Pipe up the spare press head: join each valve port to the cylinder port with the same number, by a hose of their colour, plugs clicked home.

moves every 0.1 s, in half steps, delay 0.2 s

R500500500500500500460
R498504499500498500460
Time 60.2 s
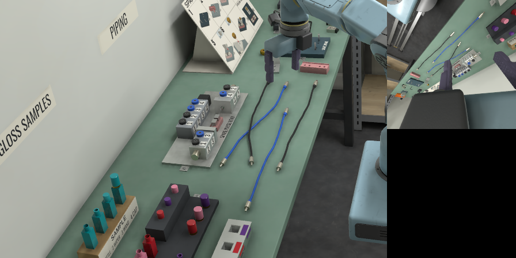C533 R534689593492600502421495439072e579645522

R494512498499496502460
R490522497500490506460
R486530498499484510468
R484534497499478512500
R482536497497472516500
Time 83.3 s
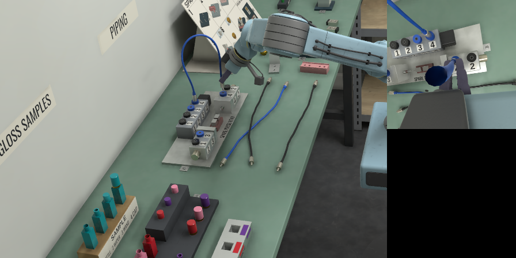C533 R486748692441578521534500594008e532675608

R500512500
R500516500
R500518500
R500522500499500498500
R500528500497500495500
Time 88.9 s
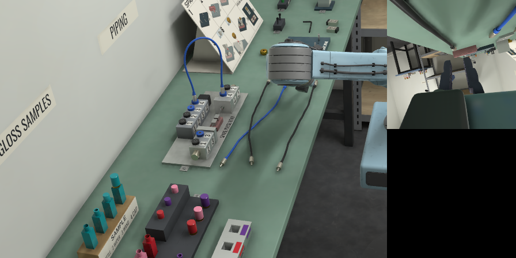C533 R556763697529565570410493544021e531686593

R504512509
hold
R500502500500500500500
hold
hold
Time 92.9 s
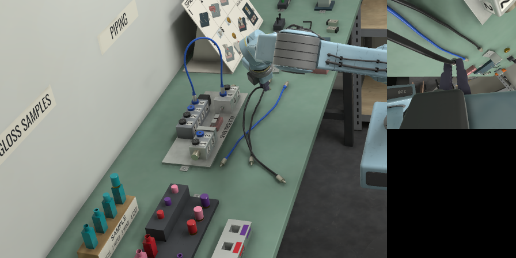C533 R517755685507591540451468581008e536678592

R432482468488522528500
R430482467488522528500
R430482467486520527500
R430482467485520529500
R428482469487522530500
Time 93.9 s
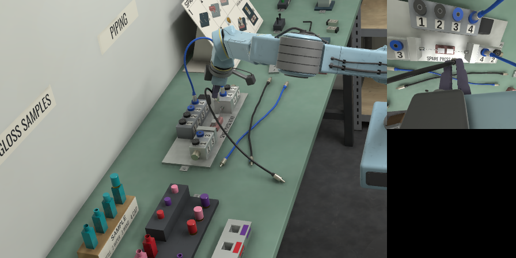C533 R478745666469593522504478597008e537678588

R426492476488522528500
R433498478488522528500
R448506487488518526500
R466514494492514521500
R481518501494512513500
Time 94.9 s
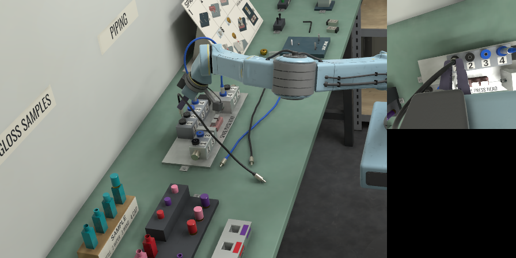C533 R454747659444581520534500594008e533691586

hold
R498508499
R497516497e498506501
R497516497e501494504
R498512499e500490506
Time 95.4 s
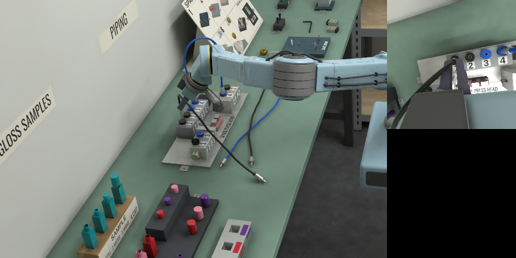C533 R454748659444581520534500594008e533691586

R500512500e499498504
R500516500e498506499
R501518498e498508499
R500524500499500498500e495510503
R500528500497500497500
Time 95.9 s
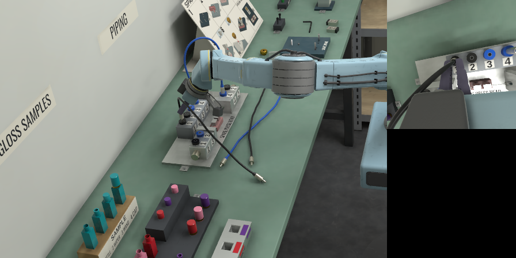C533 R454751659444580520534500594008e532691586

R500532500497500495500
R499540498
R499544498498500493500e491512510
R499546498496500493500e492506512
R498536499
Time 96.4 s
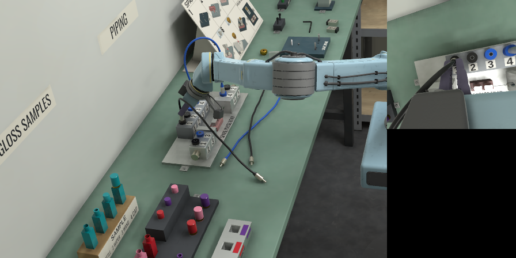C533 R454753659443580520534500594008e532692586

R498526499497500495500
R498516499e500492508
R498506499499500498500e502486509
R498498499
R498496499
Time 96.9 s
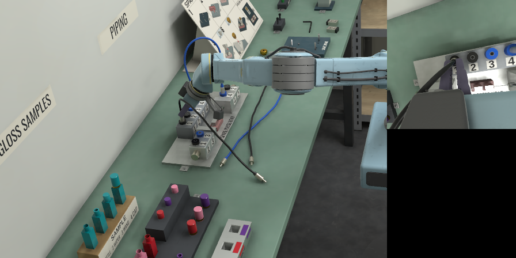C533 R454753659444580520534501594008e533689588

R498496499500500500500
hold
hold
R498496499501500502512
hold
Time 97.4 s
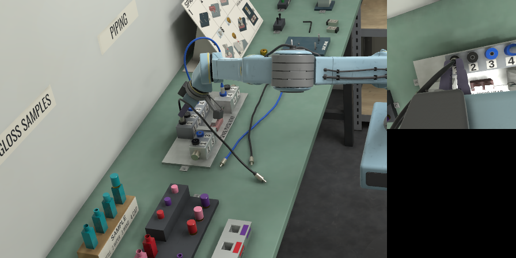C533 R454753659445581520534500594008e533688588

hold
hold
R504496499498500499500
R507490496499500498500
R517484490498502493500
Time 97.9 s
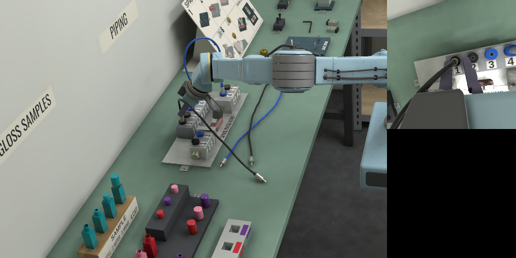C533 R454753658444580520534500594020e533688588

R530480484493504488500
R548484477490504483500
R566498467488506478500
R576508455485508473500
R578512446482508470500
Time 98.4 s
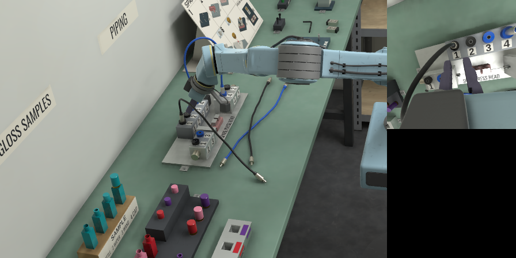C533 R462749654453587517537502593020e537682586

R574512438482508470500
R565510434482508468500
R557506427482508468500
R549504425482510468500
R544502421482510468500
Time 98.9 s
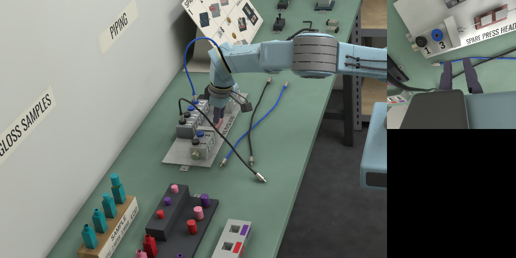C533 R482751638480598505546505589020e544675580

R537504417482508468500
R533506416482508468500
R532508413482508468500
R529514417482508470500
R525520422482508470500
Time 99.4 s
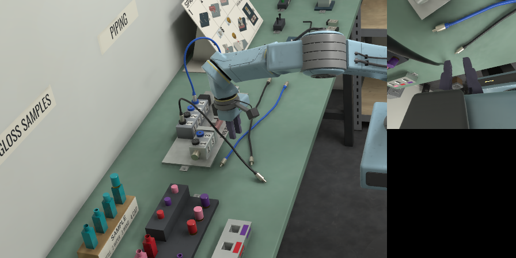C533 R493752617509599490556504583020e549673575

R521528435485508473500
R515534456488506478500
R512534474490504485500
R508528488494502492500
R506516493497502497500
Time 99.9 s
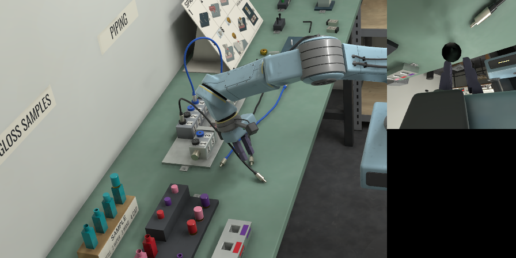C533 R499759600531592475562500579020e547677574

hold
hold
hold
R502508501502502501500
R504516499502504501500
R509524496502506501500
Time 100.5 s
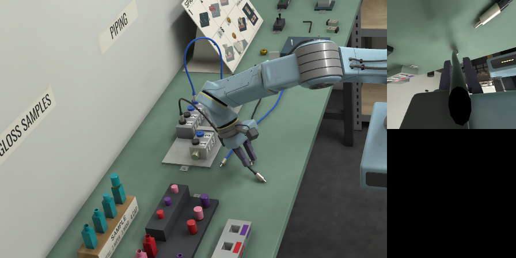C533 R499762599533591473563500578020e546679575

R514530496501508502500
R512530493
R508522494
R505510497
hold
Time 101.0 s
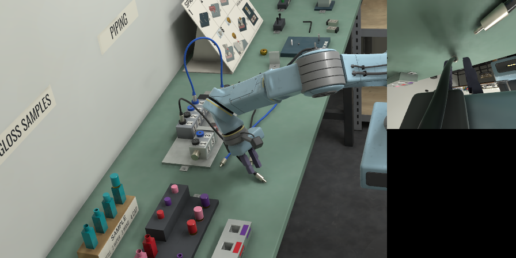C533 R502768598530591473567500575020e546683571

R500500500
hold
hold
R500500500500500500479
hold
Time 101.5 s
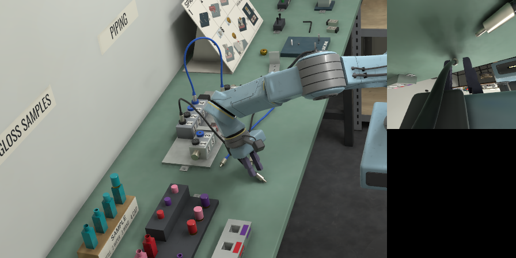C533 R503770598530591473567500575020e547684570

hold
hold
hold
hold
hold
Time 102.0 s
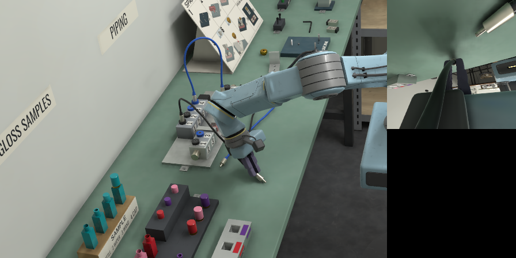C533 R503770598530591473566500575008e547684570

R500492500
R498482499503500503500
R494470505505496510500
R489462509510494515500
R477462522514494523500
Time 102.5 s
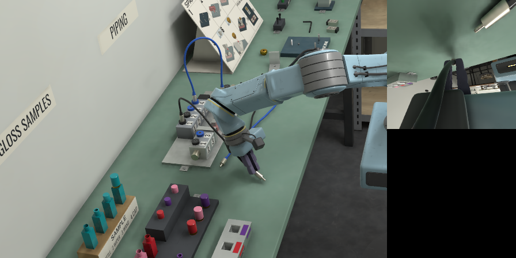C533 R502767598529592474566500575008e547683570

R464466531515490527500
R458470538517490528500
R453472538518490530500
R453474538518490530500
R453474540518490530500
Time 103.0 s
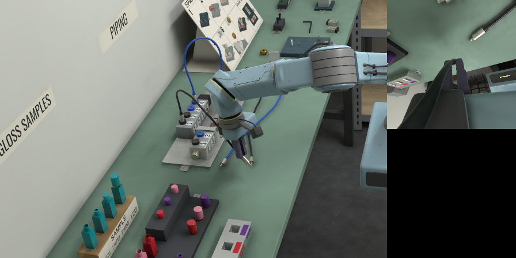C533 R494757605508599489559504581008e553679567

R455474539518490530500
R456476537518490532500
R456476537518490530500
R457476540518492530500
R457474540518492530500
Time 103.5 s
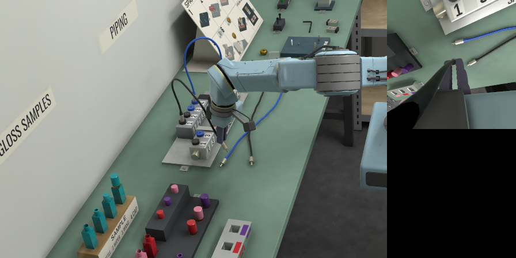C533 R481750616479598505549506587008e554680564

R455474539518490530500
R456478537518490530500
R458484536518490530500
R464498529515492527500
R475512522513494520500
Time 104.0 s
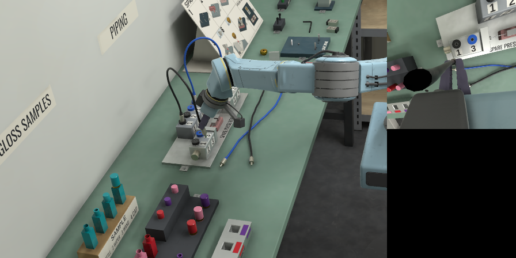C533 R469744626452586518538503592008e554683563

R484520512509496513500
R493518504504498507500
R498512501
R498504499
hold
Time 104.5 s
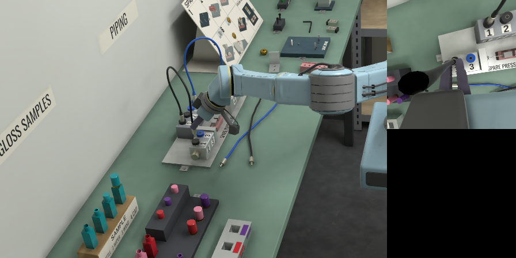C533 R464747630439576522534500594008e551689562

hold
R499506498501500502500e502496499
R499510498e502496499
R499512498501500502500e502494501
R500512500e498492506
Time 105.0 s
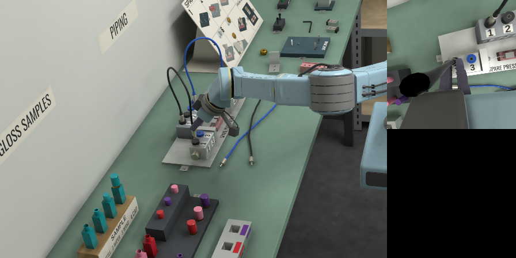C533 R463748630439576522534500594008e551690562

R500512500e497498503
R500516500
R500518500
R500522500499500498500
R501528498497500495500
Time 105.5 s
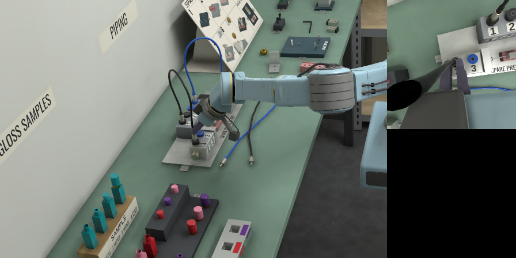C533 R463751630437575523534500594008e551689562

R501532498497500495500
R501538498
R501544498496500493500
R498540499
R498534499
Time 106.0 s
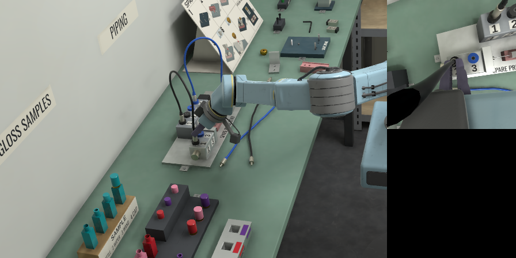C533 R463753630437574523534500594008e550691562

R498526499498500493500
R498514499499500496500
R498506499
R498498499501500498500
R500496500
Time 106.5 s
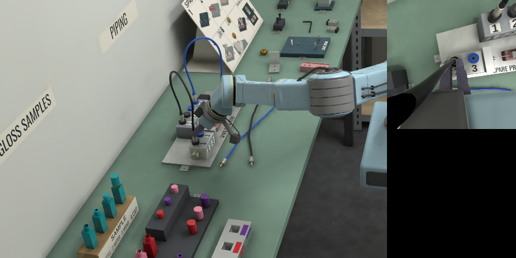C533 R463753630438575523534500594008e550691562

hold
hold
R500496500500500500513
hold
hold
hold
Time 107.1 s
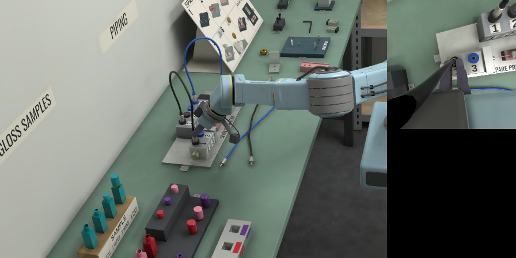C533 R463753630438575523534500594011e550691562

R502496499
R507490496496502499500
R515486492491504495500
R521484492486508490500
R525488493479514486500
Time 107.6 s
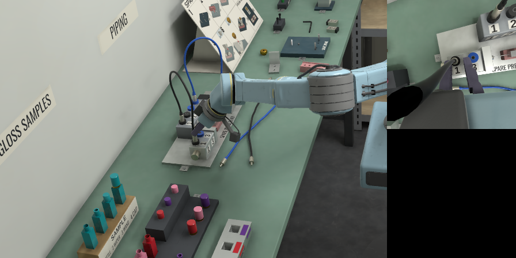C533 R464751629439576522535500594021e551689562

R528496498473516484500
R529506502472518483500
R528512504472518481500
R526514505472518481500
R526514505472518481500
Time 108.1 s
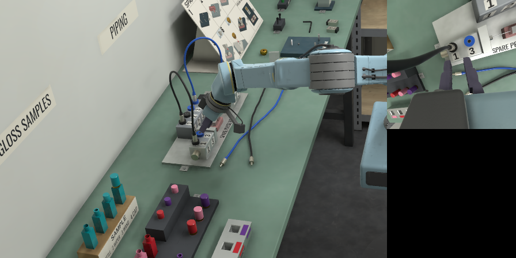C533 R471749628451586513547514587021e552679567

R526514503472516481500
R522512502472516481500
R520512502472518481500
R523512500470518481500
R523510498470516481500
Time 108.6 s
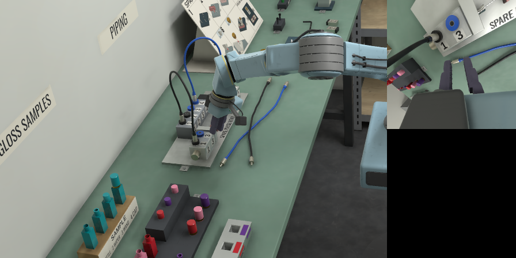C533 R478753629468595496565525572021e547674577

R521508500472516481500
R521510500472518481500
R521510500472518481500
R522508502472518481500
R522508502472518481500
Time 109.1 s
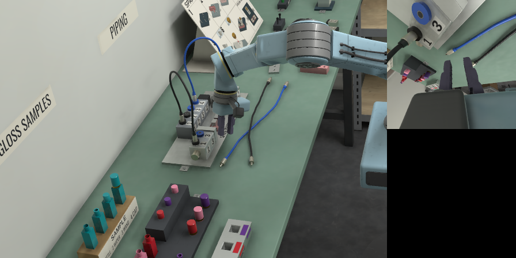C533 R484756629482595474581529552021e542671587

R523508500472516481500
R523508500470516481500
R524508505472518481500
R526508505472518481500e481510538
R527510506472518481500e480518534
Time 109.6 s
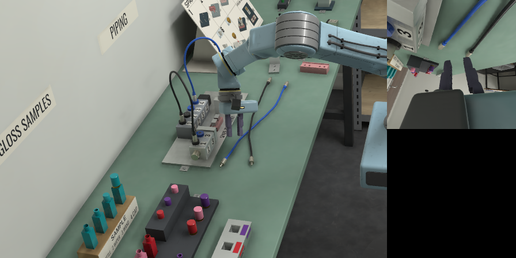C533 R490758630492587452592525530021e537670599

R527512506472518481500e477526529
R527512506472516481500e474534524
R526514503470516481500e474536524
R520518497473516484500e477534522
R511524491477516485500e479538515
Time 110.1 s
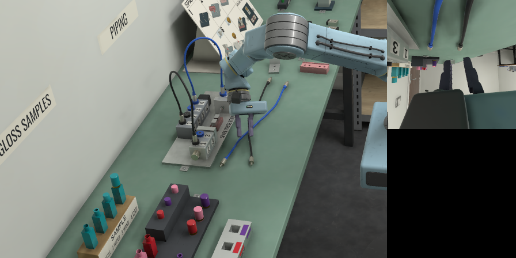C533 R498761632496573431599512507021e531676608

R504524485482512489500e482536505
R502522486490506493500
R501514490494502498500
hold
hold
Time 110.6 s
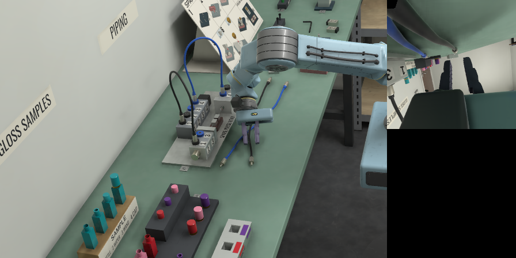C533 R501767629495559420600500494021e526685610

hold
R500504494501500498500
R500510485
R498518477500498500500
R498522472500498500500
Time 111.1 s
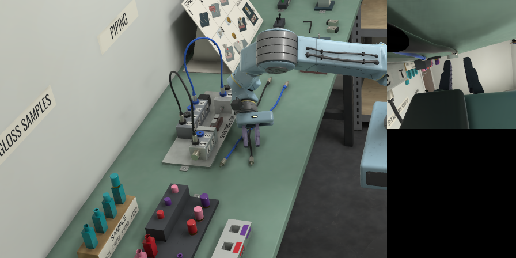C533 R500768628495558419600500493021e526686610

R499518475
R501512482
R500506492
hold
hold
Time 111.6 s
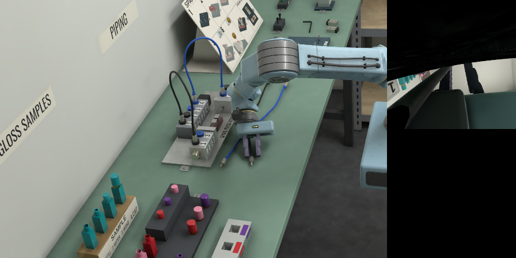C533 R500773622496558419600500494021e526689605

hold
R500500500500500500479
hold
hold
hold
hold
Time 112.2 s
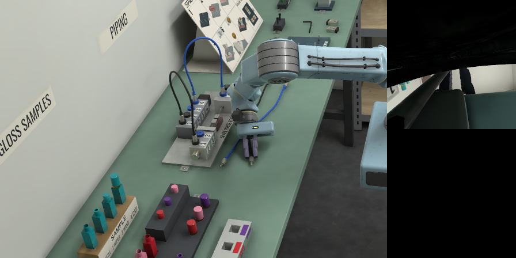C533 R500773622496558419600500494010e526690605

hold
hold
hold
R498496499502500501500
R500488500504498501500
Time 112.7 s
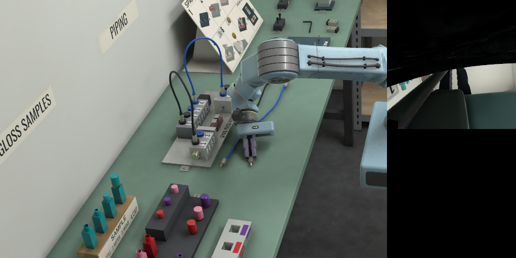C533 R500773622496558419600500495008e526690605

R499478502507494504500
R496470505512490508500
R490466514519488512500
R481464522522484517500
R475466530524482517500
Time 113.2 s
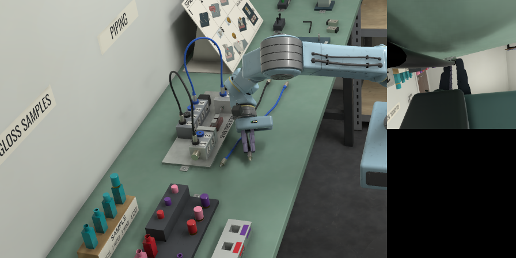C533 R500767622497564423600504500008e528686602

R469466535526482518500
R469468535528482519500
R468470537528482519500
R468472537528482519500
R471474535526482518500
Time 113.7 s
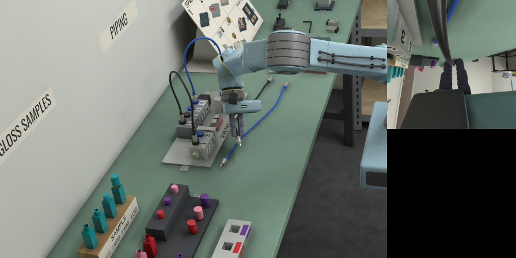C533 R492758631497580441596518520008e531681598

R471476535526482518500
R472476533526482518500
R472478533528482519500
R473480534528482517500
R473480534527482516500
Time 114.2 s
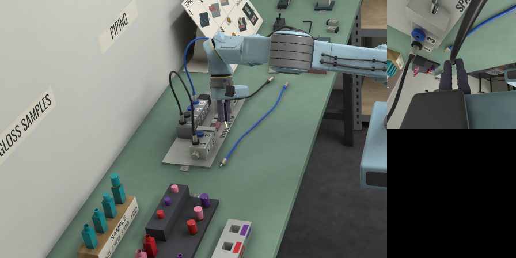C533 R484751641491592461587526542008e533680596

R472480531526482518500
R472482531528482519500
R472484531528482519500
R472484533526480518500
R471486535526480518500
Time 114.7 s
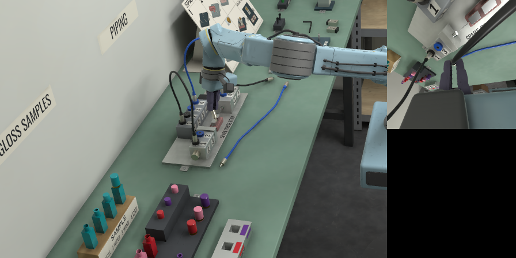C533 R477746649481597483573525564008e534682592

R469488535526482518500
R468490532528482519500
R465492534528482519500
R465496534526484518500
R465500534526484518500
